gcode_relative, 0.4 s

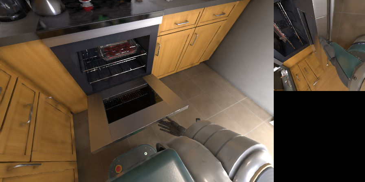R 223 -281 496, 57 73 36, 52 1 -85, 31, tips 55 104 74, 16 147 92, 2 154 102, -17 145 98, -40 122 87. Base. Head -25 55. Camera 114 -34 1152, 52 -24 -82, -42 -91 0

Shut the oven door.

G91 G1 X30.4 Y-1.4 Z90.4 A0.8 B-2.4 C0.3 S29.5
M100 (index) 5.3 -1.5 1.6
